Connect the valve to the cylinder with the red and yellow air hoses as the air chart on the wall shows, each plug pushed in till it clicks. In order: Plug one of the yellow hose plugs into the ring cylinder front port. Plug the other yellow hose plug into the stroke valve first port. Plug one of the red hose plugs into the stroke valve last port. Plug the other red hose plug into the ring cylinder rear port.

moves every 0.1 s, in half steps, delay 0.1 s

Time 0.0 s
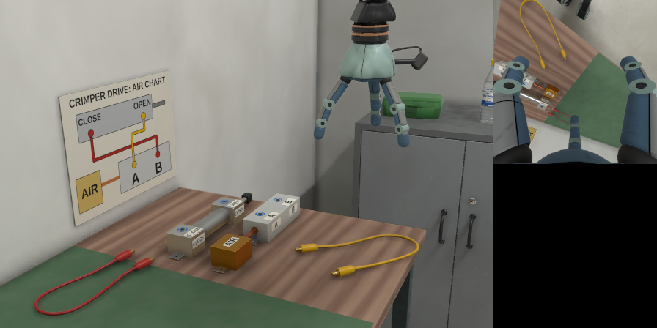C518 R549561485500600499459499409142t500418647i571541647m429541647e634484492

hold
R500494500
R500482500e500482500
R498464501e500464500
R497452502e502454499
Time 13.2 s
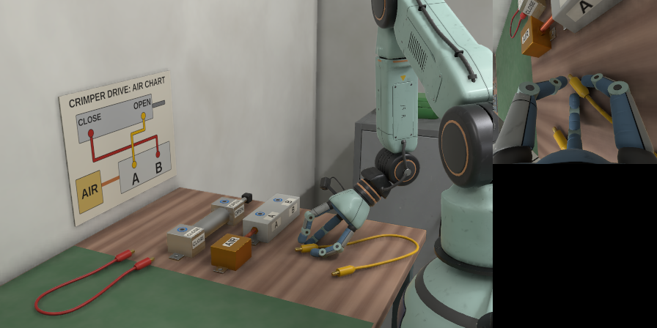C518 R529634525426565484563576514027t500478647i519510646m482510646e571508522

hold
Ri500503501m498503501
Ri500503500
Rt500502499i497500499m502500499
R500504500t500505498i493497497m507497497
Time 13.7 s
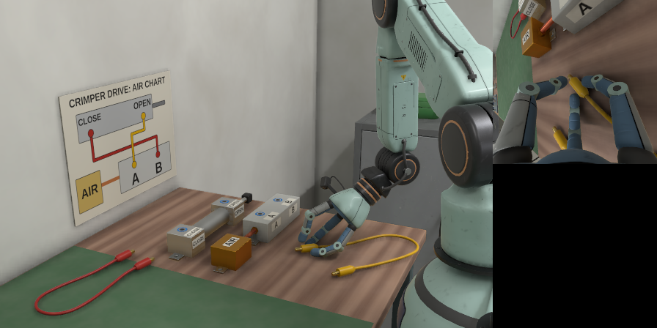C518 R529634525425565484563576514027t500478646i518510646m481510646e571508522

R500506500t500508497i489494495m511494495
R500506500t500507497i490495495m510495495
R500504500t500505498m509496496
R500504500i492498497
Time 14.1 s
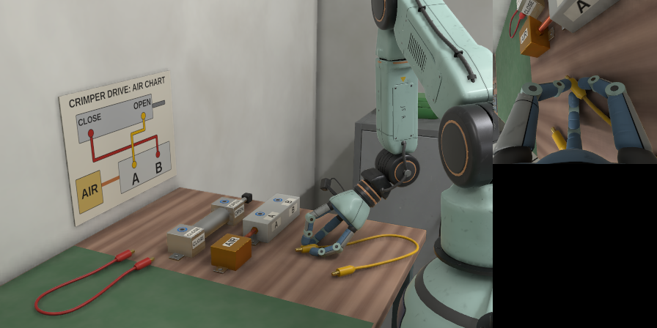C518 R529635525426565484563576514014t500486643i514506644m485506644e571509522

Rm508498497
R498504501
hold
R499506498
Rm509500497
hold
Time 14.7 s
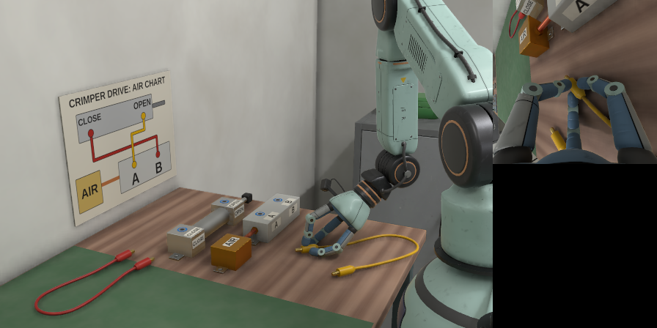C518 R529635525425565484563576514013t500485644i514504644m486504644e571509523

R497502500i492501498m508501498
R497496500
R497490500
R500482500i492499497m508499497
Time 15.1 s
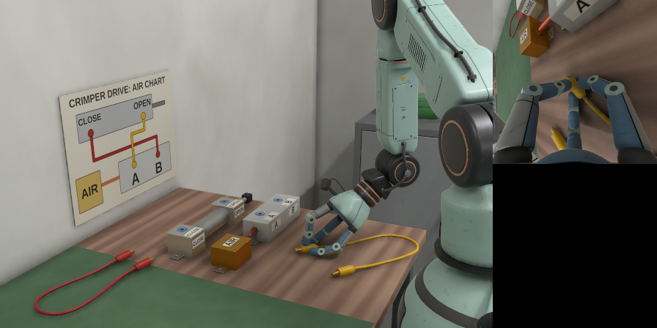C518 R529634525426565484563576514014t500487643i514506645m486506645e571508522

R500480500i492498496m508498496
hold
hold
hold
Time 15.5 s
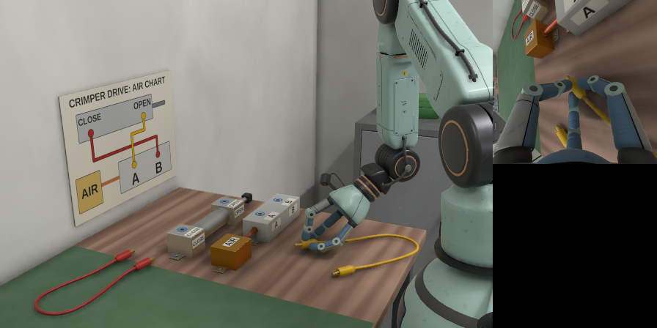C518 R529632525426565484563576514013t500487643i514505644m486506645e571506520

R509494508502498493500
R515488516503494485500
R520482523506492475500
R522480528508490468500
